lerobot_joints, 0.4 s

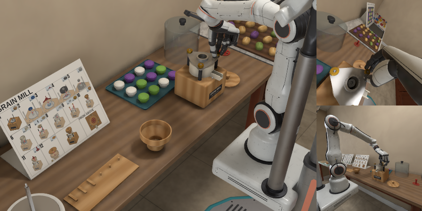R joints 15 -5 118 -60 72 70, 470 -235 215, 0 1 -100, 4 -100 -1, 16, tips 21 47 176, 34 85 178, 9 84 178, -14 57 92, -30 56 83. Torso joints 456. Base. Camera -419 1211 1275, 50 -59 -63, -76 -65 1
{"j1.pos": 15.3, "j2.pos": -5.4, "j3.pos": 118.4, "j4.pos": -60.1, "j5.pos": 72.4, "j6.pos": 70.2, "grip.pos": 12, "thumb_x.pos": 21.1, "thumb_y.pos": 47.1, "thumb_z.pos": 176.3, "index_x.pos": 34.2, "index_y.pos": 85.3, "index_z.pos": 178.2, "middle_x.pos": 9.0, "middle_y.pos": 84.4, "middle_z.pos": 177.6, "ring_x.pos": -14.4, "ring_y.pos": 57.3, "ring_z.pos": 91.8, "little_x.pos": -30.2, "little_y.pos": 55.9, "little_z.pos": 82.8, "t1.pos": 455.7, "forward.pos": 0.0, "left.pos": 0.0, "turn_left.pos": 0.0}

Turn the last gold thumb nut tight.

{"j1.pos": 14.9, "j2.pos": 12.7, "j3.pos": 97.5, "j4.pos": -66.8, "j5.pos": 112.2, "j6.pos": 90.6, "grip.pos": 0, "thumb_x.pos": 23.0, "thumb_y.pos": 67.5, "thumb_z.pos": 169.8, "index_x.pos": 32.1, "index_y.pos": 73.6, "index_z.pos": 174.4, "middle_x.pos": 8.8, "middle_y.pos": 75.2, "middle_z.pos": 174.1, "ring_x.pos": -14.3, "ring_y.pos": 57.9, "ring_z.pos": 85.3, "little_x.pos": -29.2, "little_y.pos": 57.1, "little_z.pos": 78.0, "t1.pos": 455.9, "forward.pos": -0.1, "left.pos": 0.1, "turn_left.pos": 0.0}
